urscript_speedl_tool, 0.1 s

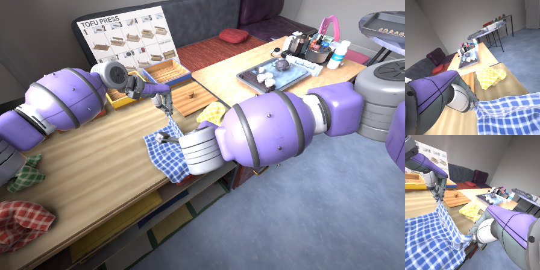R -11 426 315, -20 96 19, 41 -9 91, 0, tips 12 52 122, 22 48 125, 3 53 129, -13 47 122. L -122 426 467, 19 98 -4, -64 9 -76, 0, tips 13 -47 123, 23 -50 126, 4 -44 124, -12 -47 122. Base. Head 0 50. Camera 541, 0 77 64, 100 0 0

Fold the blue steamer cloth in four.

speedl(in_tool([0.041, -0.060, 0.026, -0.17, -0.01, 0.02]), a=5) # right
rq_move(255) # right
set_thumb([0.000, 0.000, 0.000]) # right
set_index([0.000, 0.000, 0.000]) # right
set_middle([0.000, 0.000, 0.000]) # right
set_ring([0.000, 0.000, 0.000]) # right
speedl(in_tool([-0.029, 0.065, 0.008, 0.15, 0.01, -0.03]), a=5) # left
rq_move(255) # left
set_thumb([0.000, 0.000, 0.000]) # left
set_index([0.000, 0.000, 0.000]) # left
set_middle([0.000, 0.000, 0.000]) # left
set_ring([0.000, 0.000, 0.000]) # left
set_base([0.000, 0.000, 0.00])
set_head([0.00, 0.00])
